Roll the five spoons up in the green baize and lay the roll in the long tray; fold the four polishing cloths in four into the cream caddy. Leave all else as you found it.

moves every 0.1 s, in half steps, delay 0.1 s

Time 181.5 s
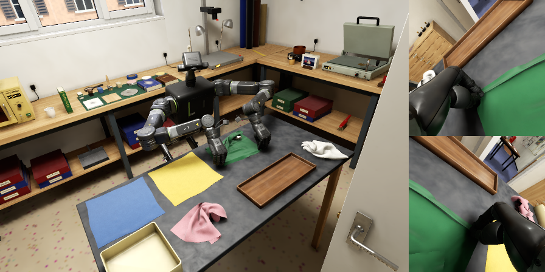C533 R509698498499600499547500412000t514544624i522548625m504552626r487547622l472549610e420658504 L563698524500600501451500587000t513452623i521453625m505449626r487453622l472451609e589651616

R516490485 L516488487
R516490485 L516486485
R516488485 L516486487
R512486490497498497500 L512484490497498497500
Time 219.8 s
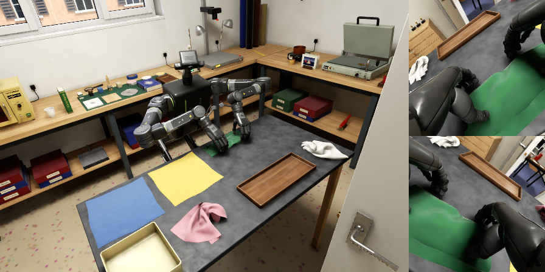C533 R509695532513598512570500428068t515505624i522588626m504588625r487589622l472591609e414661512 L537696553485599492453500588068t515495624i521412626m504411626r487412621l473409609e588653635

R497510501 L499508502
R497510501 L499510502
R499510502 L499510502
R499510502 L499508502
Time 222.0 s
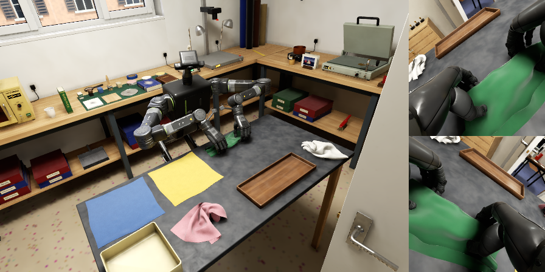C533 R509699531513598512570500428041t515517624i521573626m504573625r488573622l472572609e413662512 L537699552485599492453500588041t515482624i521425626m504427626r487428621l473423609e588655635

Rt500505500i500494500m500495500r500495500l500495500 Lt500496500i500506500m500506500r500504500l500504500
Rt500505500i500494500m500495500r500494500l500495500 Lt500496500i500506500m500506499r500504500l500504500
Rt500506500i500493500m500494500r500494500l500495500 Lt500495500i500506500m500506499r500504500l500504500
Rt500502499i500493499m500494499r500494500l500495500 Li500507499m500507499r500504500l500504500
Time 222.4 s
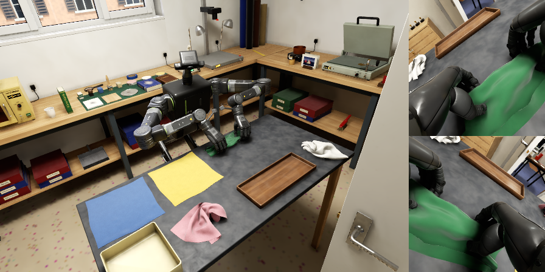C533 R509699531513598512570500428037t515517625i521568626m504569626r488566622l472565609e413662512 L537699552485599492453500588034t515481625i521431626m504433626r487434621l473428609e588655635

Ri500491499m500493499r500494500l500495500 Lt500498499i500508499r500504500l500505500
Rt500503499i500491499m500498499r500494500l500495500 Li500508499m500506499r500504500l500505500
Rt500503500r500494500l500495500 Lt500499500m500503500r500504500l500505500
Rt501508500i500495499m500497499r500497500l500499500 Lt500493499i500502499m500501499r500505500l500507500
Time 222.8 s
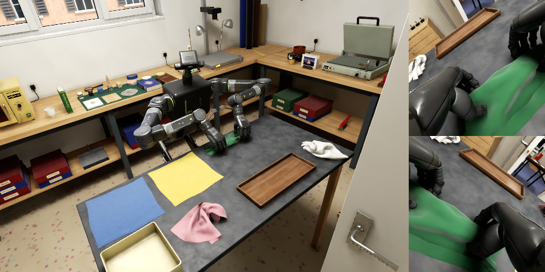C533 R509699531513598512570500428037t514514624i521564627m504566626r487559622l472559609e413662512 L537699552485599492453500588029t515482624i521436626m504438626r487438621l473434609e588655635

Rt501517498i500491497m500495499 Lt501484498i500506498m500503499l500506500
Rt502525495i499487495m500493498 Lt501477495i500510497m500505498r500503500l500505500
Rt502528494i499485495m500492497r500498499l501500500 Lt501483497i500509498
Rl501499500 Lt501483496i500510497m501505498r500502500l500502500
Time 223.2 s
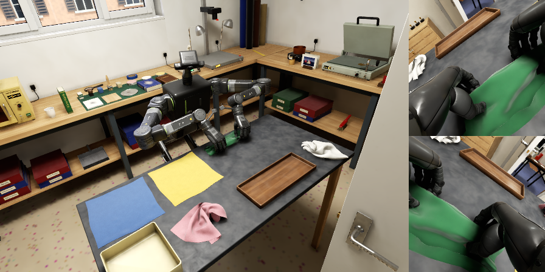C533 R509699531513598512570500428035t515515624i521564626m503565626r487558622l472560609e413662512 L537699552485599492453500588023t515476624i521436625m504439625r487442621l473440609e588655635

Lt501481495i499511497m501506498r500502500l500502500
Rt502525495i499485495m501492498r500498500l500499500 Lt501480495i499512497r500502500l500502500
Rl500499500 Lt501478494i499513496m500507498
L499500502500500500500t501477494r500501500l500501500
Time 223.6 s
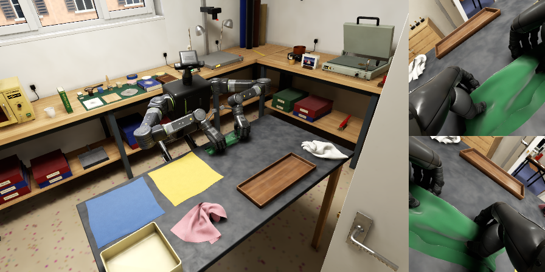C533 R509699531513598512570500428030t514518624i521564626m504564625r487557622l473558609e413662512 L537699552485599492453500588023t516476624i521437626m504440625r487444621l473442609e588655635

Rt502525495i499484495l500499500 Lt501476493i500515495m500508497r500502500l500502500
Rr500498499l500499500 Lt501475493
Rm500492497 Lm501509497r500502500l500502500
Ri500483495l500499500
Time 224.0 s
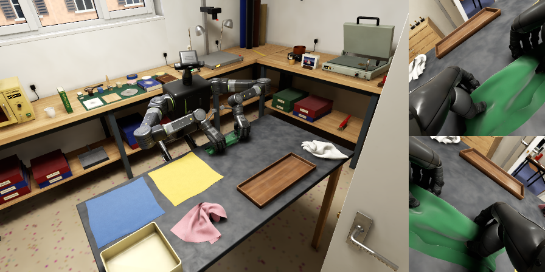C533 R509699531513598512570500428031t514518624i521564626m504564626r487557622l473557609e413662512 L537699552485599492453500588022t516476625i522437626m504440625r487446621l473444610e588655635

Rm501491497r501498500
Rt502526494 Li499515496r500501500l500501500
R499500502
Rm500491497r500497499l500499500 L497502501t501474492
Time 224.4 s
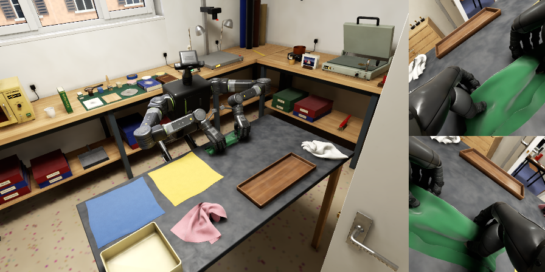C533 R509699531513598512570500428030t515518624i522563627m504564626r488556622l472557609e413662512 L538699552485599492452500588022t516476625i522437626m504440626r487447621l473445610e588655635

Lt501474492i498515495m500510496r500501500l500501500
hold
L497500501
R499498502 Lt501473492r500501500
R499496502i498483494 L497498501i500515495
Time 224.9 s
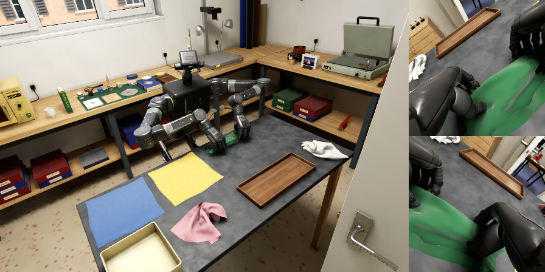C533 R509699531513598512570500428030t515518624i522563627m504564626r487556622l472556609e413662512 L537699552485599492453500588021t516476625i520439626m504440626r487448622l473446610e588655635

R499494502 L497496501m501510496l500501500
R499490502t502523495i499485495 L497492501i500515495m501511496
R500486500t502526494i499483494 L497488501i499515495r500501500
R503484499t502527494 L500486500t501473492
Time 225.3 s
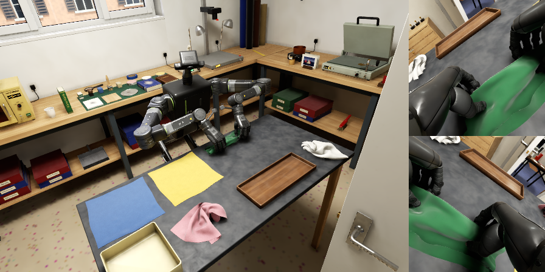C533 R509698531513598512570500428030t515518624i521563627m504564626r487556622l472556609e413661512 L537698552485599492453499588020t516475625i521440626m504440626r487449622l473447610e588654635

R503484499t502525495i499484495 L503484499i499513496m500508497l500501500
R503480497t502527494i499483494 L503482497m500505499r500501500l500502500
R504478495m501491497 L504482495i499511496r500502500
R504478495 L504482495t501485495i499512496m500506498l500502500
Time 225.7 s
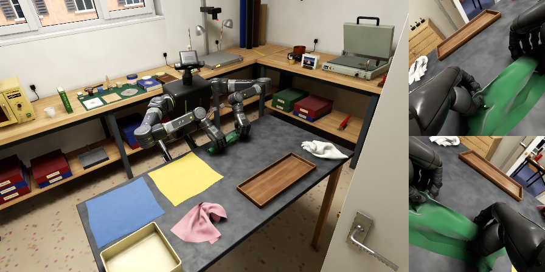C533 R510696531513598512570499428030t515519624i522563627m504563626r487555622l472556609e414660512 L538695551485599492453500588001t516462622i521445625m504448624r487450622l473448610e588653635

R504482495 L504482495t501484494r500502500l500502500e497486497
R501484496 L503484497m501507497r500502500
R501488498502500501500 L501490498t501484494i500514495
L500494500
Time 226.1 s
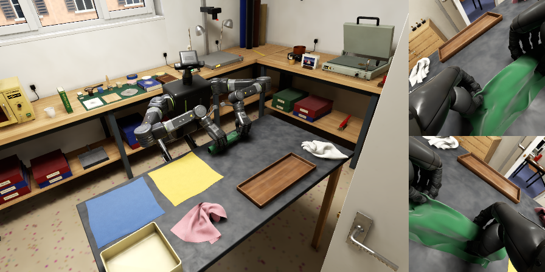C533 R511693529513598512570499428030t515519624i522563627m504564626r487555622l472556609e415659512 L539693550485599492453500588000t516461622i521445626m503448625r487452622l473450610e588651635

Lm500508497
R499496502
hold
Lt501483493i497514494m501508496
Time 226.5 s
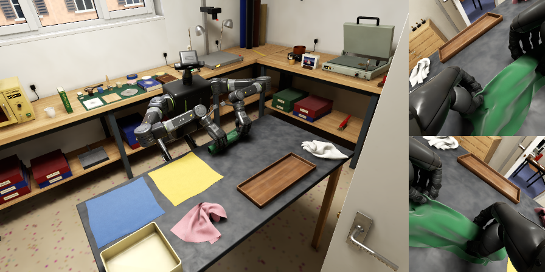C533 R511692529513598512570500428030t515519624i522563627m504564626r487555622l472556609e415658512 L539692550485599492453500588000t517461623i523446626m503449626r487453622l473451610e588651635

hold
hold
Lt501483494
hold
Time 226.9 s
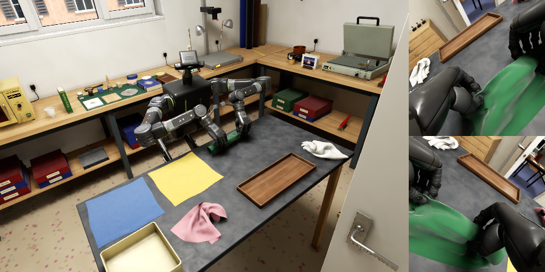C533 R511692529513598512570500428030t515519624i522563627m504564626r487555622l472556609e415658512 L539692550485599492453500588000t517461623i520446626m504449626r487453622l473451610e588651635

hold
Lt501482493i500515495
hold
hold
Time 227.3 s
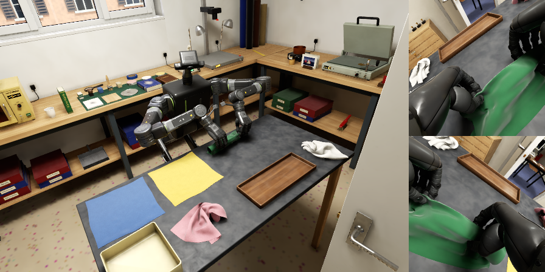C533 R511692529513598512570500428030t515519624i522563627m504564626r487555622l472556609e415658512 L539692550485599492453500588000t517461623i520446626m504449626r487453622l473451610e588651635

Li498515494m501509496
hold
Lt500481493
Li499515494
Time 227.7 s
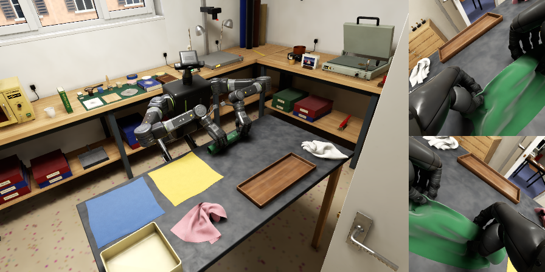C533 R511692529513598512570500428030t515519624i522563627m504564626r487555622l472556609e415658512 L539692550485599492453500588000t517462623i521446626m504449627r487453622l473451610e588651635

Rm500490497
Lt501480492m500509495
hold
Rl500499500
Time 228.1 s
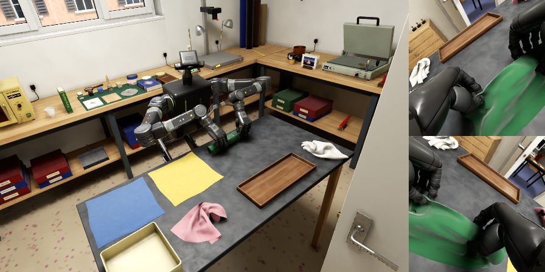C533 R511692529513598512570500428030t515519624i522563627m504563626r487555622l472556609e415658512 L539692550485599492453500588000t517462624i522447626m504449627r487453622l473451610e588651635

Ri499482494
hold
B502500500
Rt502527494r500498500 B511499500
B524497501
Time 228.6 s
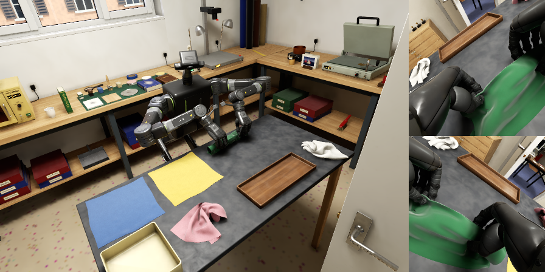C533 R511692529513598512570499428030t515519624i522563627m504563626r487555622l472555609e416658510 L539692550485599492453500588000t517462624i522447626m503450626r487453622l473451610e589651633

B537495502
Rr501498499 B544495502
B545495501
B539496501
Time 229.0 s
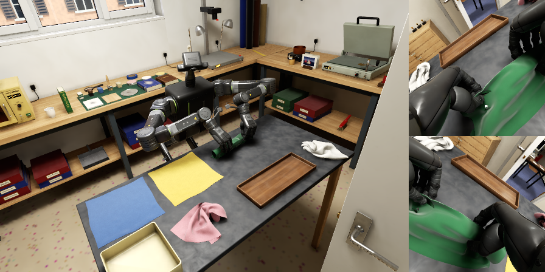C533 R520692514513598512570500429030t515519625i522563627m504563626r487555622l472555609e425659495 L548692535485599492452500588000t517462624i522447626m503449626r487453622l473451610e597651618

B527497501
B512498501
hold
hold
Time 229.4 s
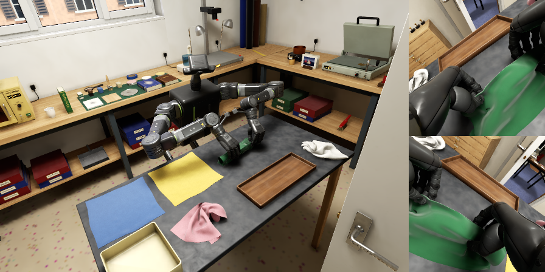C533 R525692505513598513570500429029t515519625i522563627m504563626r488555622l472555609e428658488 L553693527485599493452499588000t517462624i522447626m503450626r487453622l473451610e601650612

Rm500490497r500498500
Rl500499500
Rt504527493i498482494
Rm501490496
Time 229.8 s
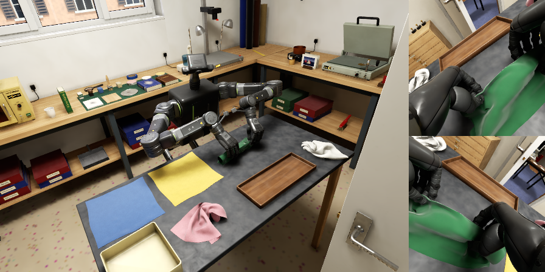C533 R525692506513598512570500429028t513519624i523563627m503562627r488553622l472554609e428659488 L552692528485599492452500588000t517462624i522446626m503450626r487453622l473451610e601651613

Ri497481494
hold
Rr500498499
Rt504528493
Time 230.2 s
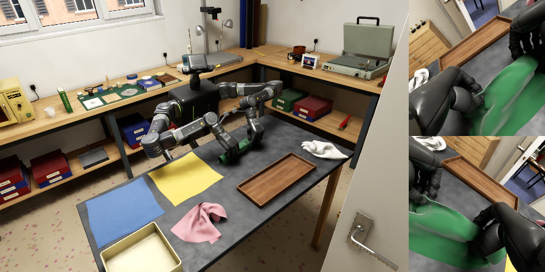C533 R525692507513598512570500429028t513519624i521563627m504562627r488553622l472554609e428658488 L552692528485599492452500588000t517462624i522446626m503450626r487453622l473451610e601651612

Rl500499500
hold
Li497516494
R499496502
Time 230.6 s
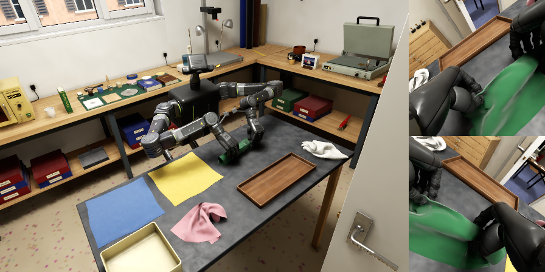C533 R525692506513598512570500429028t513519624i521563627m504562627r487553622l472553609e428658488 L552692527485599492452500588000t517462624i522446627m503450626r487453622l473451610e601651612

R500492500 L500492500
R501486496 L501488496m502509496
R504478491500500500500 L504480491498500499500t501479492
R505472487498502499500 L505472487496500499500
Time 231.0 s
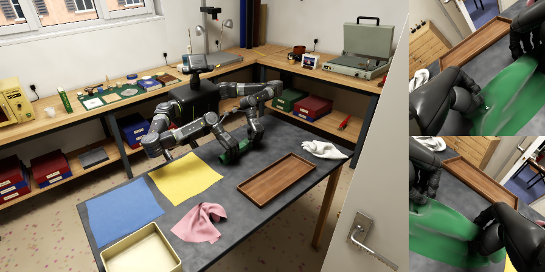C533 R525691506513598512570499429028t513519624i521563627m504562627r487552622l472553609e428658488 L552691527485599492452500588000t517462624i520447626m503450626r487453622l473451610e601650612

R507464481 L508464484
R510460480498500499500 L510460480496502499500
R510458478499500497500 L510458478496502499500
R511460476497500497500i500480493 L513458477495500496500m500509495
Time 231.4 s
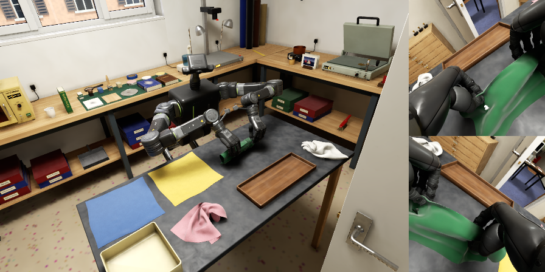C533 R527685502514598511570498429028t513519624i521563627m504562627r487552622l472553609e429656488 L554685524485598490452502588000t517463624i520447626m505450627r487453622l473451610e600648611

R514462473 L514462473
R518468468498502499500 L518468468496500499500
R525476462498502499500 L525476462496502499500
R531484456497502497500m500489496 L531484456494500498500e494492487
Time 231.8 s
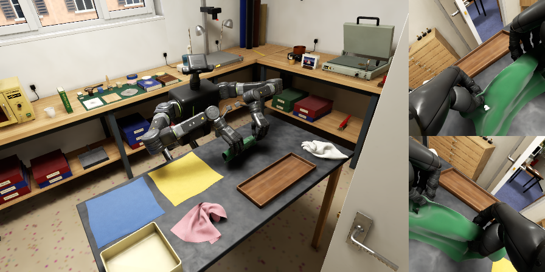C533 R530678496516598509570495428028t513519624i523563627m504562627r487552622l472553609e432653488 L558678517487598488453505588000t517463624i520448626m505450627r487453622l473451610e598646608

R535488453497500497500 L535490451e494498483
R535492451e523496500 L538492450496500499500e491502478
R536494449498500499500e525496501 L538494450496500499500e490506475
R539492448497500497500r500499500e529498502 L538494450495500496500
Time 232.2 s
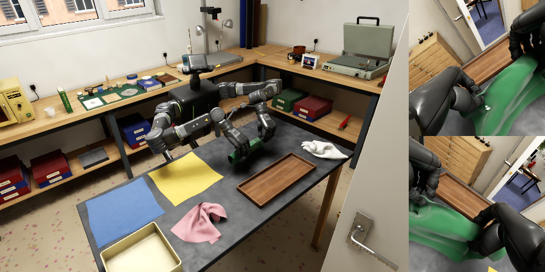C533 R536676487517598507569493428028t513520624i523563627m503562627r487552622l472553609e435653488 L564676508488598486453507588000t517463624i520448626m505450627r487453622l473451610e597645605

R539492448e531502503 L538494450
R536494449497500497500e533502504 L539494448496500499500
R536494449e535500505 L539494448496500499500
R539492448497502497500 L539494448494500498500
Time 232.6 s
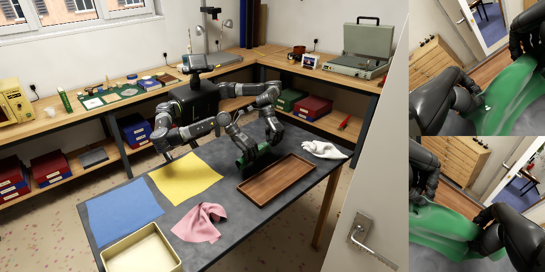C533 R545676475519598505570490429028t513520624i523563627m503562627r487551622l472553609e443652489 L573676496489598484453509588000t517463624i520448626m505450627r487453622l473451610e594646598

R539492448497502497500 L538494450
R539492448497500497500 L539492448494498498500
R535494451497500497500 L536494449
R532494454 L535494453495500496500
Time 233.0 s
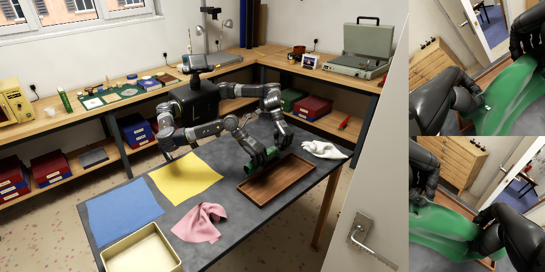C533 R552675466520598504569488429028t513520624i523563627m503562627r487551622l472553609e449652490 L580675487490598482453512588000t517463624i520448626m505450627r487453622l473451610e591647593

R530494460496500499500 L530494460
R527494463 L526496465
R524496471497500497500 L525498469496498499500
R521498474 L521498472
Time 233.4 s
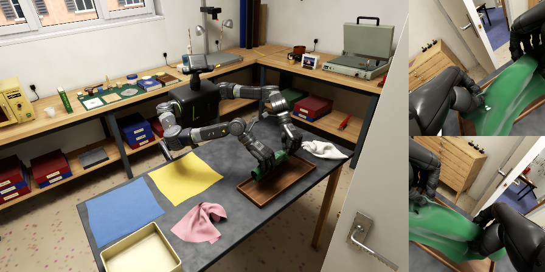C533 R558675457521598502569486429028t513520624i523563627m503562627r487551622l472553609e457652492 L586675478491598480454514588000t517463624i520448626m505450627r487453622l473451610e587647586

R520498475 L521498474
R519498473498502499500 L518498475496500499500
R519498473 L518498475
R520498475 L520498475497500497500
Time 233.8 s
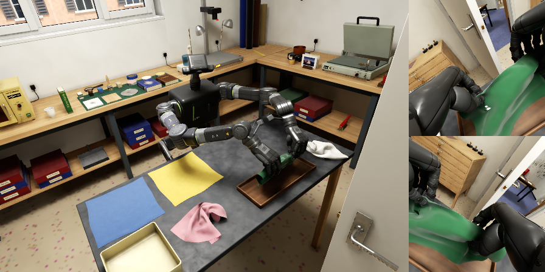C533 R563675451523597501569485429028t513520624i523563627m503562627r487551622l472553609e463652494 L590675471491597478453515587000t517463624i520448626m505450627r487453622l473451610e583648581

R517496477499500497500 L517498477
R513496482 L514498480
R509496486 L509496486
R505496493 L507496494
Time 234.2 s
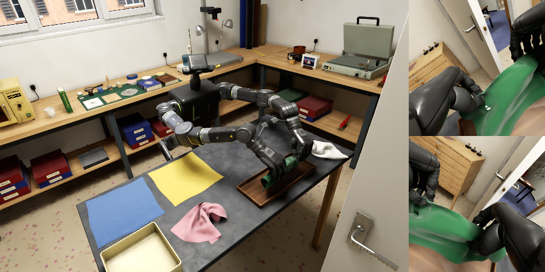C533 R567675445524597500569483429028t513520624i523563627m503562627r487551622l472553609e469651497 L594676466492597477454517587000t517463624i520448626m505450627r487453622l473451610e577648576

L503496499498500499500
R499496502
hold
hold
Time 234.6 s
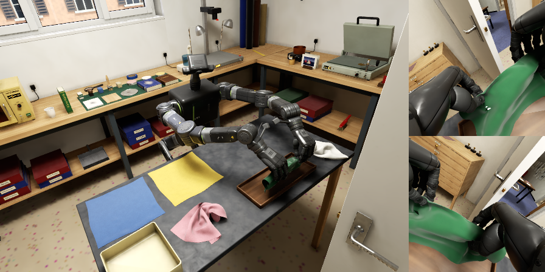C533 R568675444524597500569483429028t513520624i523563627m503562627r487551622l472553609e472651499 L595675465492597477454517587000t517463624i520448626m505450627r487453622l473451610e575648574

hold
hold
hold
R495496507 L497496507
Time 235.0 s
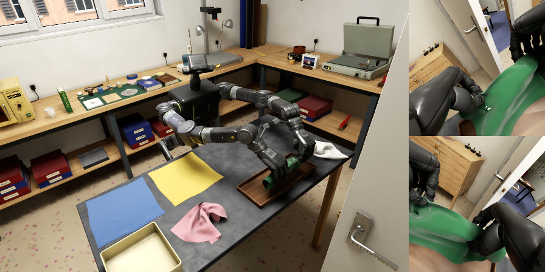C533 R568675444524597500569483429028t513520624i523563627m503562627r487551622l472553609e472651499 L595675465493597477454517587000t517463624i520448626m505450627r487453622l473451610e575648574

hold
hold
hold
R499496504500500500500
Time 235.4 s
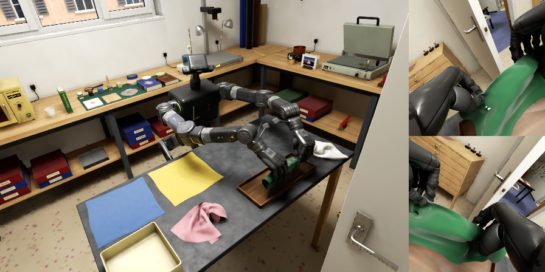C533 R567675444524597500569483429028t513520624i523563627m503562627r487551622l472553609e471651498 L595675465493597477454517587000t517463624i520448626m505450627r487453622l473451610e576648575

hold
hold
hold
R497496503
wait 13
R497496503498500499500 L499496504499500497500
R497494503490500492500e479506488 L499496502490500492500e516502515
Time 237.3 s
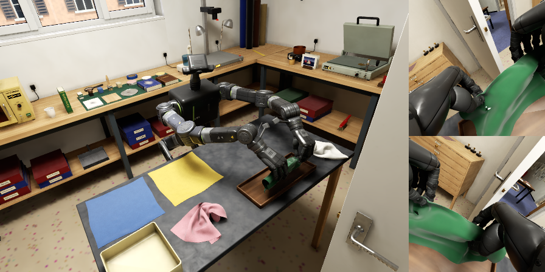C533 R568675444524597500569483429028t513520624i523563627m503562627r487551622l472553609e471651498 L595675465493597477454517587000t517463624i520448626m505450627r487453622l473451610e576648575

R497494503482500487500 L499494502480500486500
R497492501477502483500 L499492504475500482500
R499492502475500480500 L499492504473500481500
R499492502474500479500 L499494502473500481500
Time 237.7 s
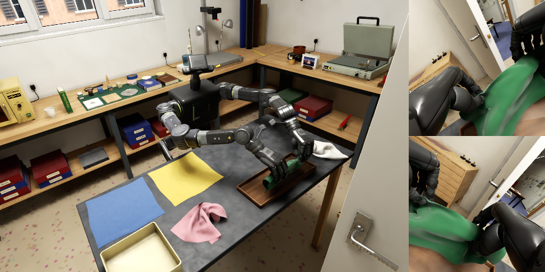C533 R568674443535593485566465433028t513520624i523563627m503562627r487551622l472553609e462654494 L596674464504593462457535583000t517463624i520448626m505450626r487453622l473451610e583650582

R499494502473500481500 L499496502473500481500
R499494502475500482500 L497496501474500479500
R499494502475500480500 L499494502474500479500
R499494502475500480500 L500494500473500481500
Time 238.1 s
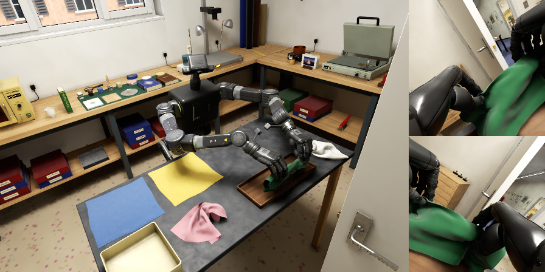C533 R569673443546583469560445442027t513520624i523562627m503562627r487551622l472553609e456660492 L596673464515583446463555575000t517463624i520448626m505450626r487453622l473451610e588655587

R500494500474500479500 L500494500473500481500
R500494500473500481500e491542501 L500496500473500481500e503544508
R500496500473500481500 L500494500474500479500
R500494500474500479500 L500494500474500479500
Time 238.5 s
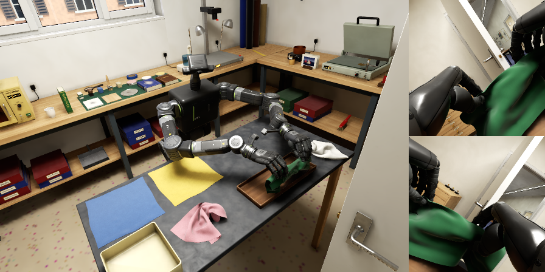C533 R569672442556569455551428453027t512520624i524562627m503562627r487551622l472553609e452668492 L597672462525569432471572563000t517463624i520448626m505451626r487453622l473451610e589663589

R502496501475500480500 L500496500475500480500
R500500500483500487500 L500500500483500487500
R499504502 L499504502i500515494
R496510505 L497508503
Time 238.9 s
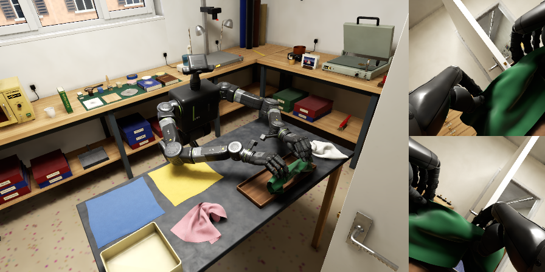C533 R570672441562559448545419462027t513520624i523562627m503562627r487551622l472553609e452677493 L598672462530559425478581554000t517463624i520448626m505451626r487453622l473451610e589671590

R495516507 L495514507
R495522507 L493518508t499477491m499508496
R495522507 L495518509
R495522509 L495518507
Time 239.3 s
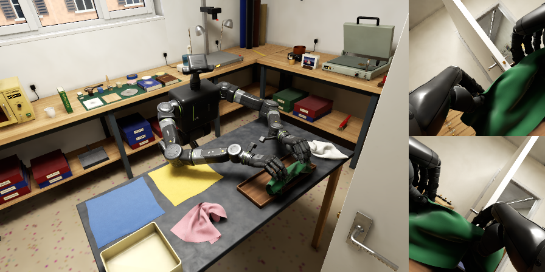C533 R569677442562558448545419462027t512520624i523562627m503562627r487551622l472553609e452681494 L597676463531559425478581554000t518464625i525449626m504452626r487453622l473451610e589674591

R495520509e497514503 L495516507t500476491
R496510505e499506502 L496508505
Re502502501
L499498504
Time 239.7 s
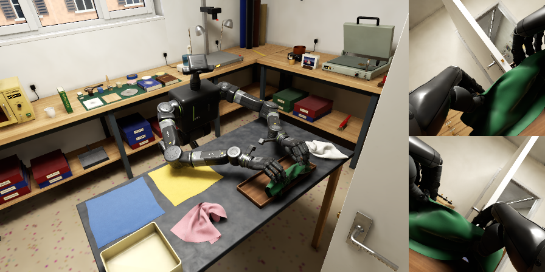C533 R569680443562558448545419462027t513520624i523562627m503561627r487551622l472553609e451683494 L596679463531559425478581554000t518464625i525449626m503452626r487453622l473451610e588676591

hold
hold
hold
hold
